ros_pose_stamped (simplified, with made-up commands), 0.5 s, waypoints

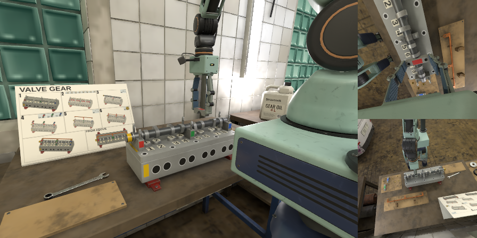R 432 -41 1024, 0 -1 -100, 100 -4 0, 71. Base. Camera -89 393 1159, 81 -52 -27, -53 -85 2
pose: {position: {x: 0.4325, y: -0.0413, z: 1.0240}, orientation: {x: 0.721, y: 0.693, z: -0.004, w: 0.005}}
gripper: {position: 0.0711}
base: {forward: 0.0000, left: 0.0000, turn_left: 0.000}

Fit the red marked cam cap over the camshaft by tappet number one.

pose: {position: {x: 0.4262, y: 0.1555, z: 1.0222}, orientation: {x: 0.710, y: 0.704, z: -0.004, w: 0.004}}
gripper: {position: 0.0614}
